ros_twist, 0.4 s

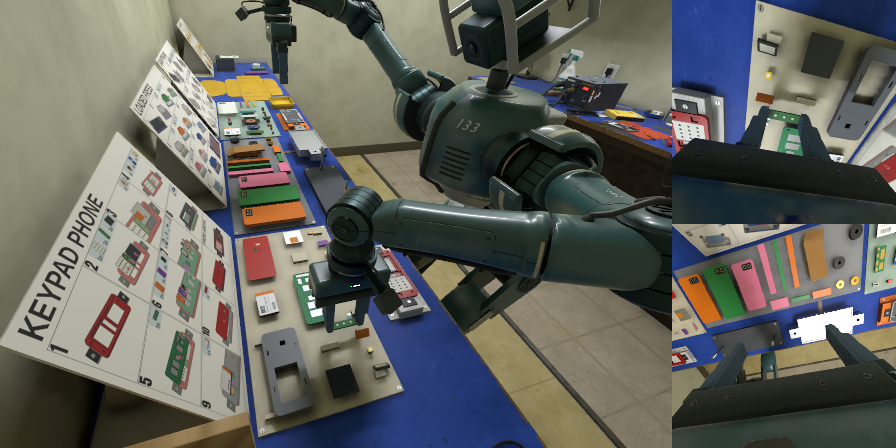R 433 -348 280, 0 0 -100, 0 -100 0, 110. L 444 285 39, 0 0 -100, 100 1 0, 42. Base. Camera 580 596 480, -27 -76 -59, -95 30 5

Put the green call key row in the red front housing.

right_twist: {linear: {x: 0.000, y: 0.000, z: 0.000}, angular: {x: 0.00, y: 0.00, z: 0.00}}
right_gripper: {position: 0.110}
left_twist: {linear: {x: -0.156, y: -0.109, z: 0.019}, angular: {x: 0.00, y: 0.00, z: 0.00}}
left_gripper: {position: 0.041}
cmd_vel: {linear: {x: 0.000, y: 0.000}, angular: {z: 0.000}}
